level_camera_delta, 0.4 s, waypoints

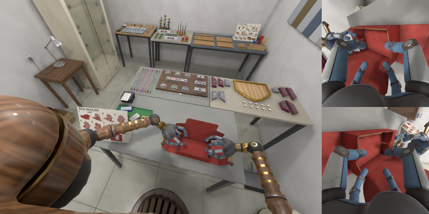R 368 920 375, -79 56 25, -20 -62 76, 77, tips 0 -47 178, 49 0 179, 0 50 179, -48 -1 179. L 153 903 428, 71 67 -21, -68 57 -47, 80, tips 0 50 179, 50 0 179, 0 -50 179, -50 0 179. Base. Camera 1030, 0 77 64, 100 0 0

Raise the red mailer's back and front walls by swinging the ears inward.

R496511498499500503519t500481503i501500500m500500500r490486501 L494535507492492502501t500501500i500500500m500500500r500500500 B500500500
